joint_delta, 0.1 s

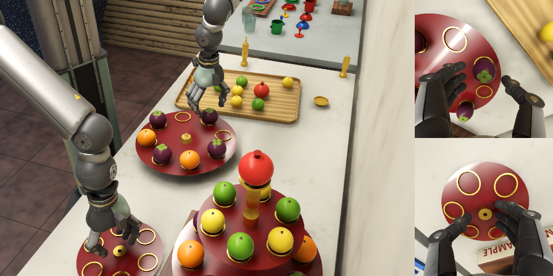R joints 79 30 -123 57 -51 11 31, 604 -332 846, 0 0 -100, -5 100 0, 43, tips 0 -32 145, 23 29 146, 0 29 146, -23 29 146. L joints 77 34 -108 107 -68 -18 51, 433 151 909, 1 0 -100, 34 94 0, 66, tips 0 43 145, 23 -41 146, 0 -41 147, -23 -41 146. Torso joints 888. Base. Camera 1129 -557 1585, -55 55 -63, 71 70 0

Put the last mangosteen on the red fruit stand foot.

R500500500500500500500499t500500500i500500500m500500500r500500500 L497499500495503501498501t500500500i500500500m500500500r500500500 B500500500
